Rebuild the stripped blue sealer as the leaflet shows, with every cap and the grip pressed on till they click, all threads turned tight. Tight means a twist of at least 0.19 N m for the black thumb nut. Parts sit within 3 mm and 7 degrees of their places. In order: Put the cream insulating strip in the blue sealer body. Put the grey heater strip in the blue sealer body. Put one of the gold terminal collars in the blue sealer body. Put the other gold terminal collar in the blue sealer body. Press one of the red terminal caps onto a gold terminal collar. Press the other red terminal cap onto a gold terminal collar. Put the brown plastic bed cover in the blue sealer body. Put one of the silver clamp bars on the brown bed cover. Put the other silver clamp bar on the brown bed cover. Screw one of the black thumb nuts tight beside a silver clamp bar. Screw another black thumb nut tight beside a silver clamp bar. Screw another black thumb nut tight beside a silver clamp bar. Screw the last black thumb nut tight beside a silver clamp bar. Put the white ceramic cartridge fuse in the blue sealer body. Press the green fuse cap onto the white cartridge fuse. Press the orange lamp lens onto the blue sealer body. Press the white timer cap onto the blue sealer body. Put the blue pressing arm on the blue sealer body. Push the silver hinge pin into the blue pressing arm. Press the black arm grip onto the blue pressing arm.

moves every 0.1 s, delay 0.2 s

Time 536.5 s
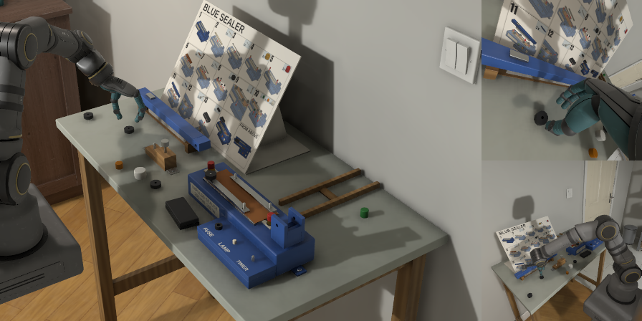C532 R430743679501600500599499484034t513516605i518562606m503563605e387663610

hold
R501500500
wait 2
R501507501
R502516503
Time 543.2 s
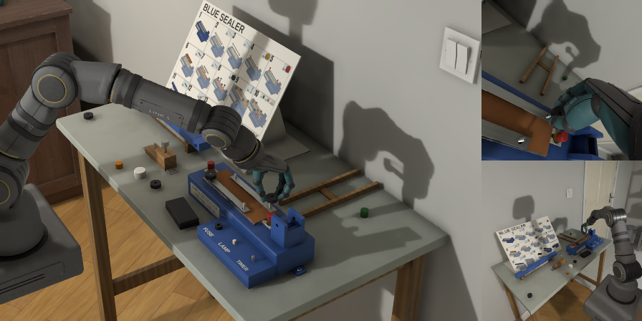C532 R517731576500600500595500532016t512525604i517552605m504555605e417666577

R499502501
R499503502
R499504502
R499504501
R500504500
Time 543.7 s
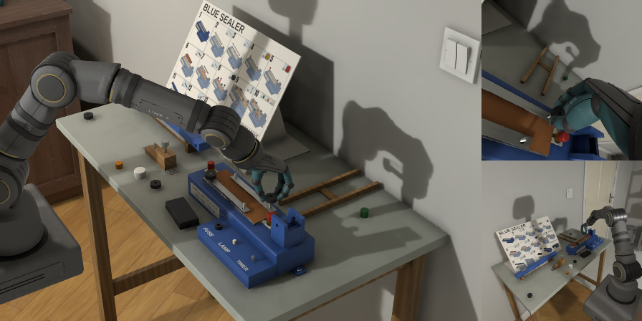C532 R516731577500600500595500532016t512525604i517552605m504555605e417666577

R500504500
hold
R500502500
hold
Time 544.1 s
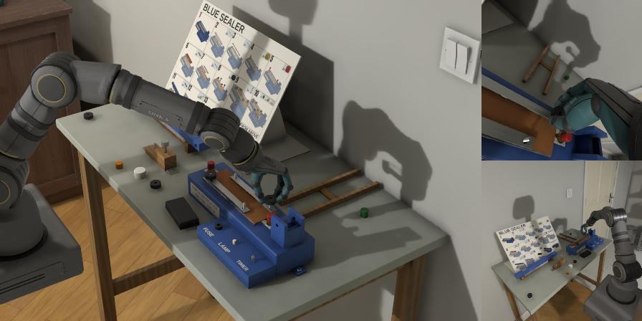C532 R516732577500600500595500532016t512525604i517552605m504555605e417666577

hold
hold
R500501500
R500503500
R500505500
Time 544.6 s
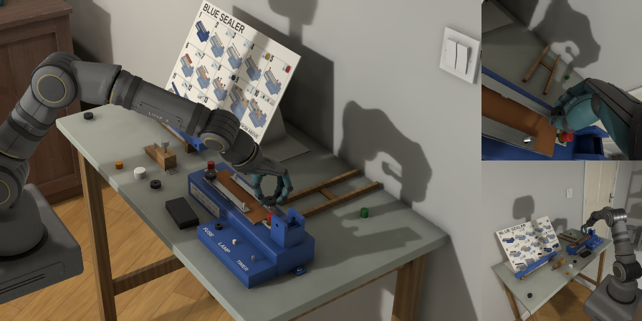C532 R516733577500600500595500532016t512525604i517552605m504555605e417666577

R500505500
hold
hold
R501500499t502512497i500492498m500495499
